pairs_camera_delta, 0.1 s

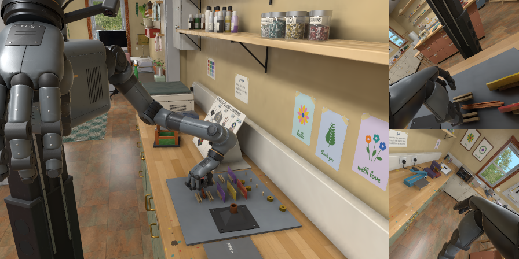R -161 16 357, 0 94 33, 19 32 -93, 96, tips 17 -13 122, 29 106 123, 6 107 125, -18 107 121. L 20 231 1201, 2 94 34, 87 -19 46, 17, tips 17 -21 108, 26 -65 109, 6 -44 75, -13 -40 66. Base. Camera 660, 0 -95 -32

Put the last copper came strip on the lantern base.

R: position x=+0 y=+0 z=+1 thumb thumb_x=+0 thumb_y=+0 thumb_z=+0 | L: position x=+7 y=-5 z=+38 rotation rx=-0.9 ry=+3.3 rz=+2.8 grip=-7 thumb thumb_x=+0 thumb_y=-4 thumb_z=-1 index index_x=+0 index_y=+2 index_z=+0 middle middle_x=+0 middle_y=+0 middle_z=+0 ring ring_x=+0 ring_y=+0 ring_z=+0 | base forward=+0 left=+0 turn_left=+0.0
